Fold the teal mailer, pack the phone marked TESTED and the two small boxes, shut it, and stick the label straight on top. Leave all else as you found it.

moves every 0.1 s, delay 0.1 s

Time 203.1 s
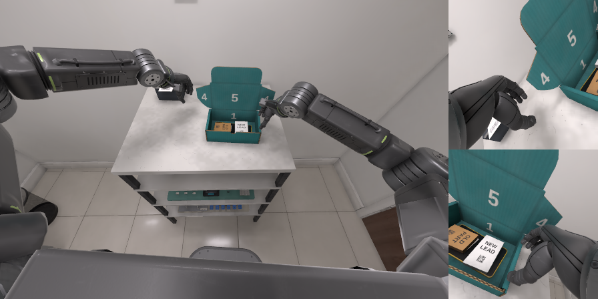C554 R535608364470595502513502599058t513504604i519574605m503575605r490575602l478574592e602576291 L464596383506599513461514409035t513485605i518437606m503437605r490436602l477434592e406534302

hold
hold
Rt498499500
L501500501
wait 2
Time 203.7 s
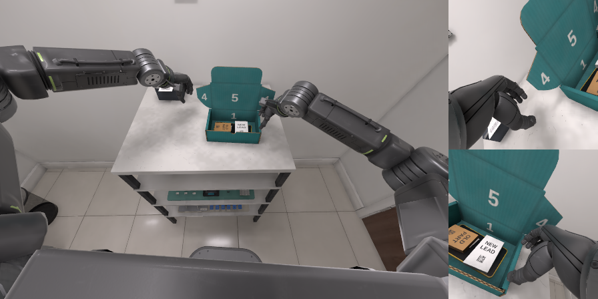C554 R535608364470595501513503599058t513504605i518574605m503575605r490575602l478574592e602576291 L464596384506599513461514409035t513485605i518437606m503437605r490436602l477434592e406534302

L500500500
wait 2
L510502499499493496500
L519504497497487491500
Ri499501501 L527506496496482487500
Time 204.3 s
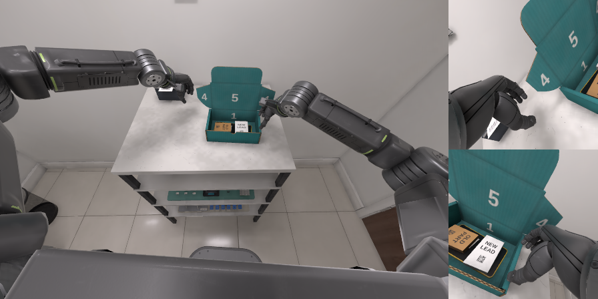C554 R535608364470595501513503599058t513504605i518574605m503575605r490575602l478574592e602576291 L465597383507599512466514407035t513485605i518437606m503437605r490436602l477434592e406534303

L527506494496482487500
L519505486499487490500e501505502
Rt498498499 L509504476503493495500e489505494
Ri499502500 L503504471507497497500e481508489
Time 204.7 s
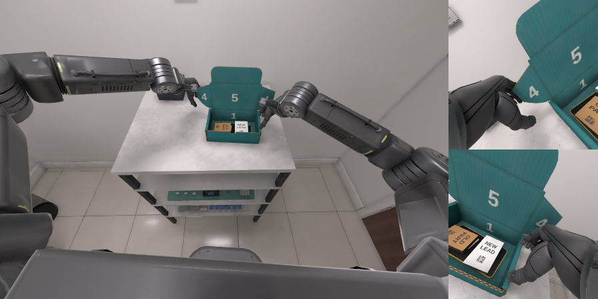C554 R535608364470595502513502599057t513504605i518574606m503575605r490575602l478574592e602576291 L474598380518598512485515402035t513485605i518437606m503437605r490436602l477434592e408537305

Rt499503500i500501500m500499500l499503500 L504505470510499498500e481512489
Rt500509501i500497500m500498500 L510504473513500498500
L516502476516500497500i500503499
Rt500506500i500498500 L524500481519499497500
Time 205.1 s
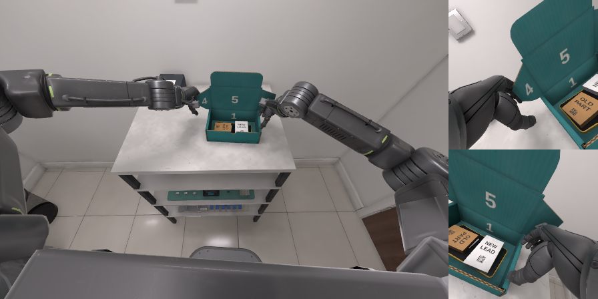C554 R535608364470595502513502599057t513505605i518574606m503573605r490575602l477576591e603576291 L476600371520595524487527405036t513485605i517434606m503437605r490436602l477434592e403540301

Rt500504500 L530499486520498497500i501504499
Rt500503500i500499500m500501500 L534497495521497497500
Re498503500 L534497503521497497500e525522518
Rt499502500 L531498511521497497500
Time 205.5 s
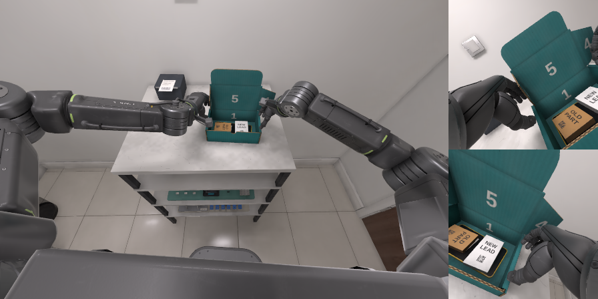C554 R535608364470595502513502599057t513505604i518575605m503573605r490575602l477576591e602576291 L485599368522586546491549413034t513485604i517438605m503437605r490436602l477434592e404549304

L527500518520497498500
Rt499501500 L523503524519497498500i501498501
L519504527516498499500
L512504520511498499500i501496501
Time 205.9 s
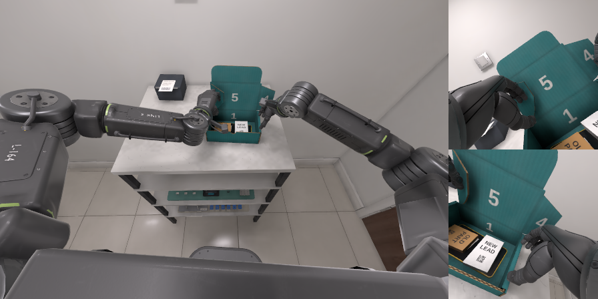C554 R535608364470595502513502599057t513504604i518574605m503574605r490575602l477576591e602576291 L494598375521572566496568427034t513485604i518440605m503437605r490436602l477434592e414556309

L505502507504500500500
L495499484495502501500e489491496
L486496463487504501500m500499500e474482489
L475495451481505502500i500498500e461475481
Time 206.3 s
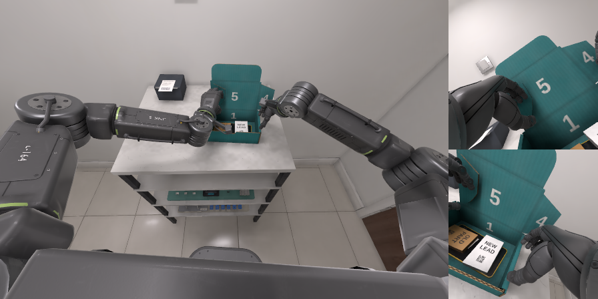C554 R535608364470595502513502599057t514504604i519574605m503574605r490575602l477576591e602576291 L495599375522570568495570429035t513485604i518437605m503437605r490436602l477434592e417559311

Ri499500500 L468496450479505502500i499498500e456475476
L474498465484504502500
L486500481i499500500
Li500501500
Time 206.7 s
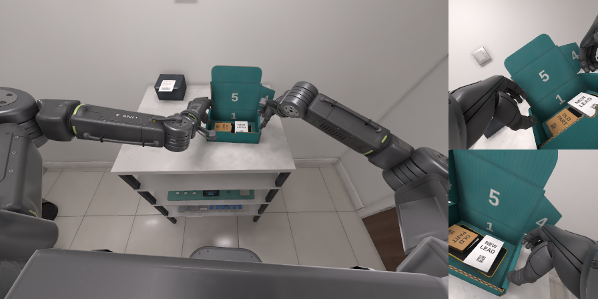C554 R535608364470595502513502599057t513504604i518575605m503574605r490575602l477576591e602576291 L487598360524583551491555417036t513485604i518436605m503437605r490436602l477434592e404552304

hold
hold
hold
hold
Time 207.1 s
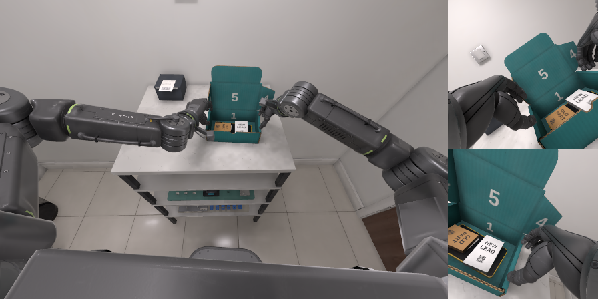C554 R535608364470595502513502599057t513504604i518574605m503574605r490575602l477576591e602576291 L486598359523584550490553416035t513485604i518436605m503437605r490436602l477434592e403551303

R506491496500497497500 L488504503488498499500t500501500i500499500m500499500r500499500l500499500
R514474493501493495500t499501500m500501500 L477508506476496497500t500507500i500494500m500493500r500493500l500494500
R529466490505486490500t499498500i499500500m500502500r500501500l500501500 L474509510467494496500t500511500i500489500m500489500r500489500l500490500
R541468488508481487500t500497500i500502500m500503500r500502500l500502499 L480509513465493495500e501477499
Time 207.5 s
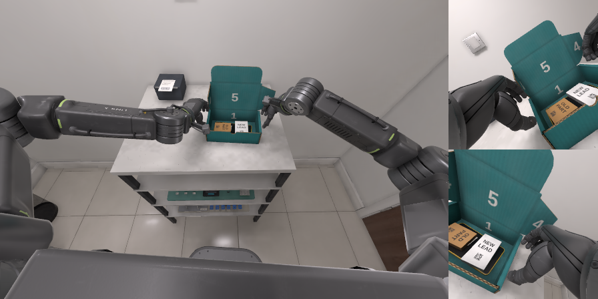C554 R538604362474596501508501600057t513505604i518574605m503574605r490575602l477576591e604575289 L482600359524590536493538408043t513488605i518433605m503433605r489432602l477430592e401549300

R543479503509478485500 L499511518467494495500e518480512
R538488524508479485500 L515514522472495495500l500499500e533486522
R528495545507481487500 L518517518481496497500l500499500
R519498553506484489500 L511517510
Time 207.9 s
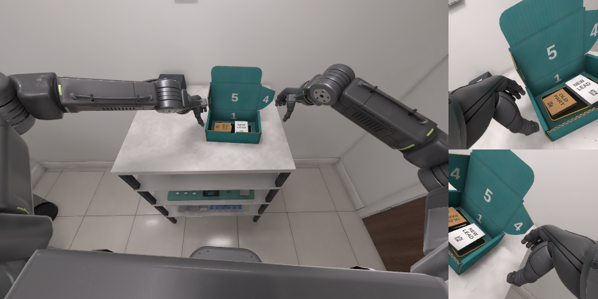C554 R552597366490599506483492598061t513503604i518576605m503577605r490577602l477576591e611568285 L481605365528596502501502400057t513496604i518426605m503426605r489425602l477424591e404543303

R510498539505490493500 L503515501
R504497519 L500512497
R501498505502499498500 L499511496500500500500
R500500501 L500510498
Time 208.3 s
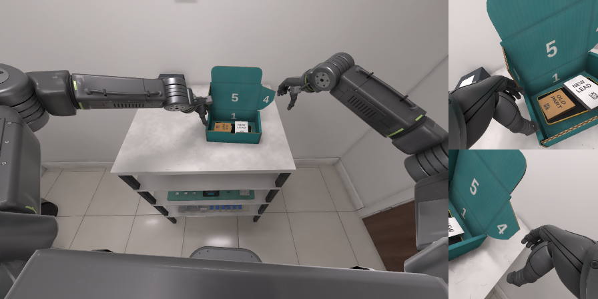C554 R556596378496599510471489595061t513503604i518576605m503577605r490577602l477575591e606567290 L483608366529596498503498400057t514495604i518425605m503426605r489425602l477423591e409543306

Lt499502500
hold
Lt498502500i499501500
Li499501500
hold
Lt498502500
R499500501
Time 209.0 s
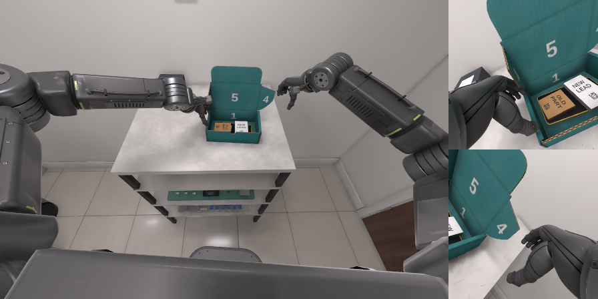C554 R556596379497599511471489595061t513503604i518576605m503577605r490577602l477575591e606567291 L483608367530596498502498400057t513496604i518425605m503426605r489425602l477423591e409543306

hold
Li498501501
Lt497502501
hold
hold
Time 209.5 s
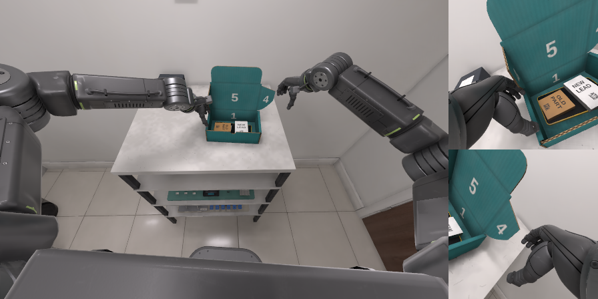C554 R556596379497599511471489595061t513503604i518576605m503577605r490577602l477575591e606567291 L483608367530596499502498400057t513495604i517425605m503426605r489425602l477423591e409543306

Li499501500
R495501500500503503500t500507500i500494500m500494500r500495500l499495500 Lt499499500i500501500m500501500
R486503499499510507500t500512500i500488500m500489500r500489500l499490500 Lt500496500
R477505499499516512500t500512500i500488500m500488500r500488500
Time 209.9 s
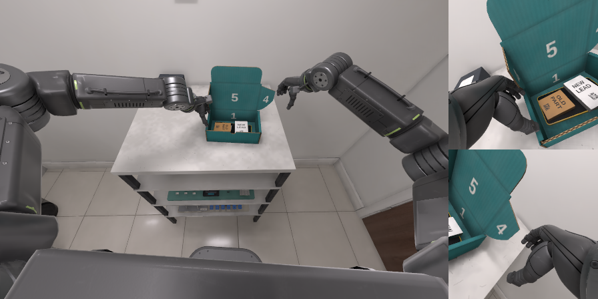C554 R555596379496599511472489595059t513504604i518575605m503575605r490576602l477575592e605567291 L483608367530596498502497400057t513495605i517425606m503426605r489425602l477423591e409543306

R472506498499519514500t500505500i500498500m500499500r500494500l500498500e491507506 Li500502500
R475505492500516512500t501516497i500493499m501497499r500496500l500499500e496508501
R484504482502510507500t500502500i500498500m500497500
R492503474505504503500t500508499i500493500m500495500
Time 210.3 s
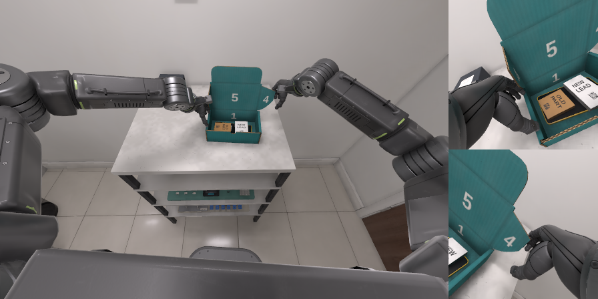C554 R547598378484598511493487599037t513517604i518565605m503567605r490565602l477567592e603570293 L483608367530596498502497400056t514495605i518425605m503427605r489425602l477423591e409543306

R494503471508501501500t499494501i500501500m500498500
R491504472512500501500
R484503475515500501500i500501500
R477501480518500500500i500498500
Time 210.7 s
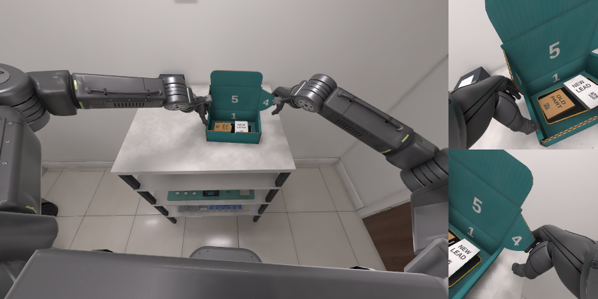C554 R544599370482596521497478598034t512518604i517565605m503563605r490564602l477565592e608573287 L483608367530596498502497400056t513495605i518425605m503427605r489425602l477423591e409543306

R470499486519501500500
R466498494520502500500i501497500
R466498503521503500500
R469498511521503500500e475524510
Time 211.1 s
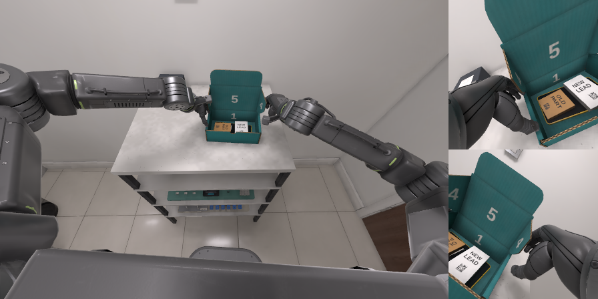C554 R535599365482589541499458591035t512516604i517564605m503563605r490564602l477565592e607580285 L483608367529596498502497400056t513495605i518425605m503427605r489425602l477423591e409543306

R472499518521503500500i501499500e474522510
R477501524520503500500
R482505528518503499500i501502500
R488505525513502499500
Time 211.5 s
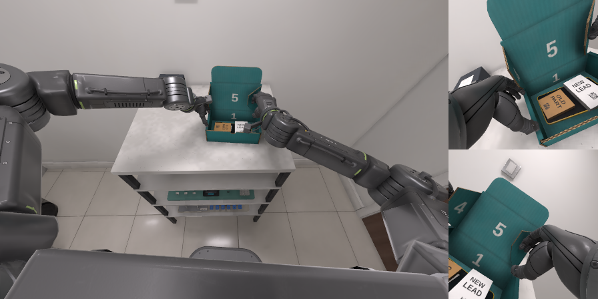C554 R526598370484576562502437578034t512515604i517560605m503563605r490564602l477565592e598588288 L483608367529596498502497400056t513494605i518424605m503427605r489425602l477423591e409543306

R493504516508501499500
R499500497500499500500i501502501m500501501
R506497472491498500500i500502501
R514495453483496501500e532482486
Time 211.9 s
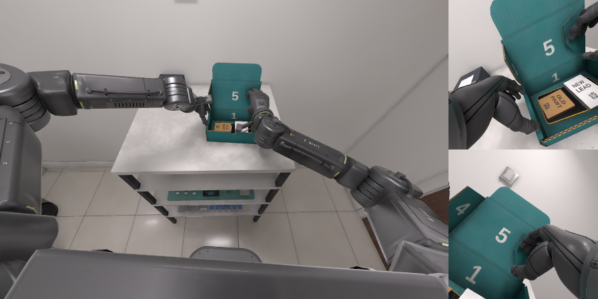C554 R523599376486569571503429570034t512515604i518562605m503562605r490564602l477565592e593592289 L483608367530595498502497400056t514494605i518425605m503427605r489425602l477423591e409543306

R523494445479494500500i499502500e542474480
R524496453481495500500e538474481
R517498471487497500500e524483487
Ri500499499
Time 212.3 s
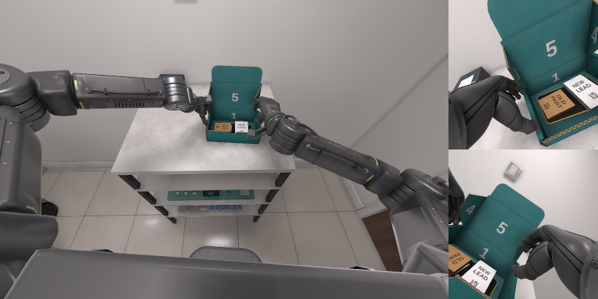C554 R529597360482581555500444583036t512515604i518564606m503563606r490564602l477565592e605585283 L483608367530595498502497400056t514494605i518424605m503427605r489425602l477423591e409543306

R502500496497499499500
Ri500499500 Lt499497500
hold
Li500503500
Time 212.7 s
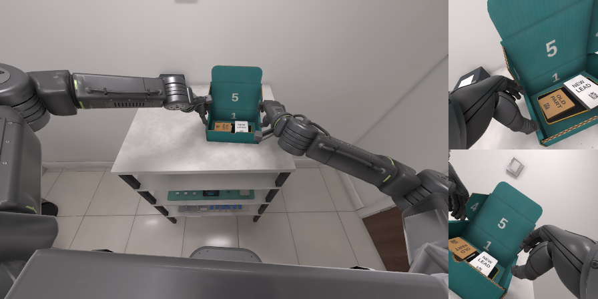C554 R531597356482584550498449586035t512515604i518563605m503563606r490564602l477565592e608583282 L483608367530595498502497400056t514494605i518425605m503427605r489425602l477423591e409543306

hold
R497491503498499503500 Lt499498500i500502500
R491468509494497509500 Lt499499500m500499500
R484444515489494514500
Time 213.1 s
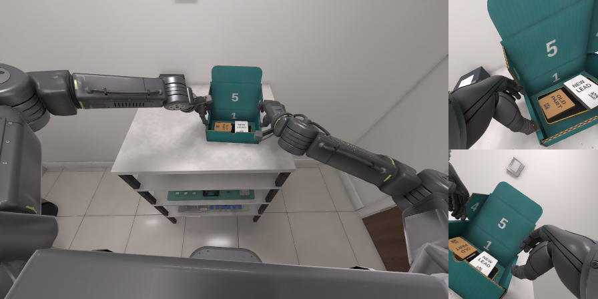C554 R531596357481585550498449586035t512515604i518563605m503563606r490564602l477565592e608583282 L483608367530595498502497400056t514495605i518425605m503427605r489425602l477423591e409543306

R479430519487492518500
R476427522486492519500e483464532 Lt499499500
R474432528487493517500
R473443536489494514500
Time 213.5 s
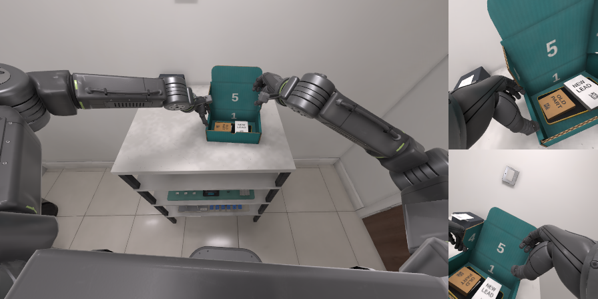C554 R524576362462586535500462592035t512515604i518563605m503563606r490564602l477565592e604574291 L483608367530596498502497400057t514495605i518425605m503426605r489425602l477423591e409543306

R473462543492496509500 Lt499499500
R475479546495498505500
R479490543
R483500534499501500500 Lt499499500
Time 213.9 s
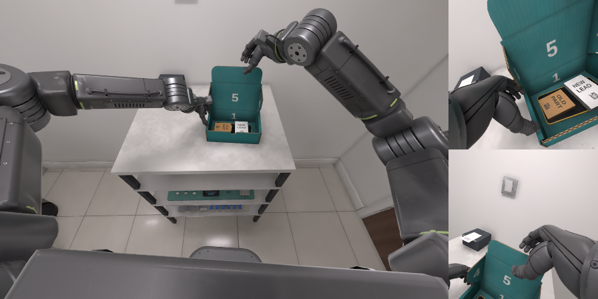C554 R514560375450583523498473596035t512515604i518563605m503563606r490564602l477565592e591565302 L483608367530596498502497400057t514495604i518425605m503426605r489425602l477423591e409543306

R489513521498501500500
R494526510
R498534503498500500500
R500531500498500500500
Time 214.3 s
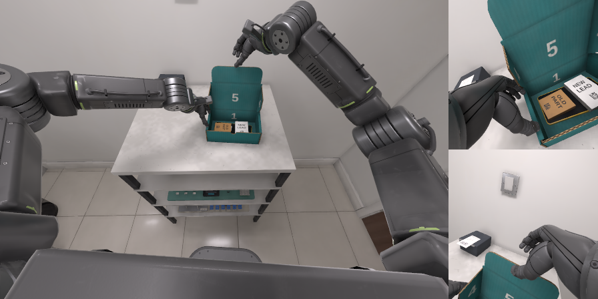C554 R509563384449584521499475597035t512515604i518563605m503563606r490564602l477565592e584564306 L483608367530595498502497400057t514495604i519425605m503426605r489425602l477423591e409544306

R501521499e502507498
hold
hold
hold
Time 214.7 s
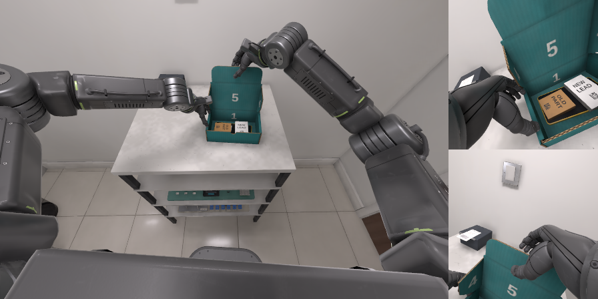C554 R509571384450584519499477597035t512515604i518563605m503563606r490564602l477565592e584567305 L483608367530595498502497400057t514495604i519425605m503426605r489425602l477423591e409543306

R500500500
Rt501501500i500498500m500498500r500498500l500498500
R500500500502500500500t501505500i500495500m500494500r500495500l500495500
R500500499505500500500i500495500r500495500l500495500
R500500499505500500500t500504500i500495500m500494500r500495500l500495500
Rt500504500i500495500m500494500r500495500l500495500
